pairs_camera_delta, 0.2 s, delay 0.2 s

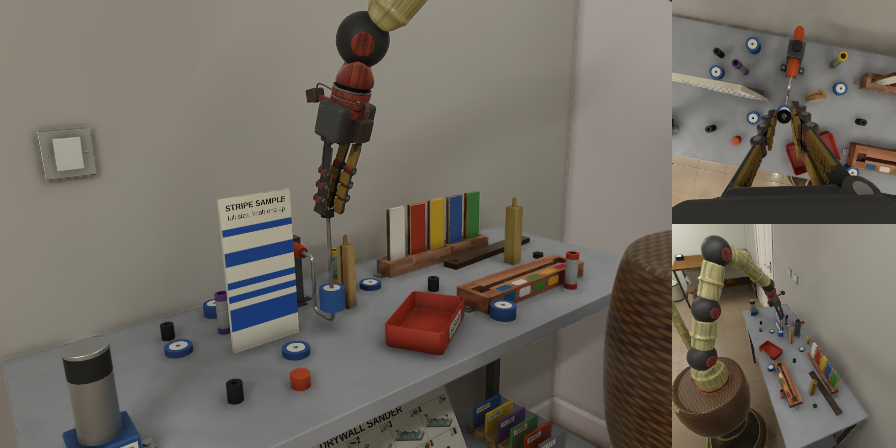R -14 -40 948, -20 87 46, 67 -22 70, 23. Camera 442, -4 -97 -25

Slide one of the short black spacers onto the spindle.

position x=+1 y=+9 z=+2 grip=-5
